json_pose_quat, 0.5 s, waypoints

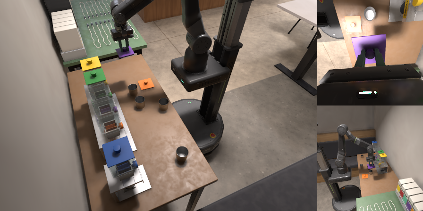R 460 -138 260, 1 0 -100, 100 1 1, 24. Base. Camera 652 853 912, -24 -61 -76, -92 39 -1
{"arm": {"position": [0.460, -0.138, 0.260], "rotation": [0.004, 0.703, 0.711, 0.005], "gripper": 0.024}, "base": [0.000, 0.000, 0.000]}

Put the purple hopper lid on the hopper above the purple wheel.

{"arm": {"position": [0.553, 0.017, 0.356], "rotation": [0.003, 0.708, 0.706, 0.007], "gripper": 0.013}}
